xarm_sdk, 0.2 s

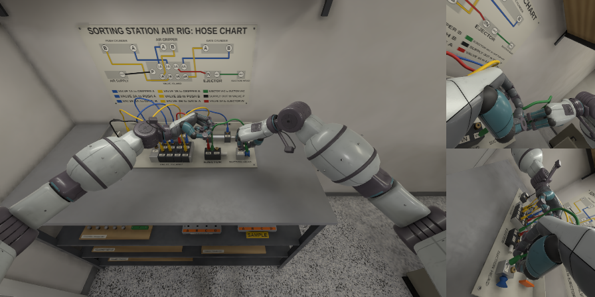R 660 -101 142, 39 2 -92, 12 99 7, 0, tips 19 48 152, 34 70 155, 8 61 151. L 667 40 212, -29 -93 -23, -94 32 -10, 0, tips 24 -47 133, 28 -65 135, 9 -56 78. Base. Head 0 45. Camera 118 0 665, 71 0 -71, 0 -100 0
right.set_servo_cartesian([659.5, -100.7, 142.3, 175.4, 22.7, 171.2])
right.set_gripper_position(0)
right.move_thumb(19.0, 47.5, 152.1)
right.move_index(34.3, 70.2, 155.3)
right.move_middle(8.3, 60.6, 151.0)
left.set_servo_cartesian([667.1, 40.0, 212.1, -156.1, -75.5, -132.0])
left.set_gripper_position(0)
left.move_thumb(23.9, -47.3, 133.3)
left.move_index(28.1, -65.2, 135.4)
left.move_middle(8.9, -56.1, 78.2)
base.move(0.0, 0.0, 0.0)
head.move(-0.1, 45.0)

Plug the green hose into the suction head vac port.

right.set_servo_cartesian([676.5, -97.9, 137.1, 169.3, 18.1, 167.6])
right.move_thumb(26.0, 66.3, 145.7)
right.move_index(30.8, 52.4, 148.3)
right.move_middle(7.9, 56.7, 148.9)
left.set_servo_cartesian([676.8, 37.1, 217.3, -145.3, -74.7, -144.0])
left.move_thumb(27.4, -69.5, 119.3)
left.move_index(32.1, -44.5, 120.5)
left.move_middle(8.9, -55.5, 78.5)
base.move(0.1, -0.1, 0.0)
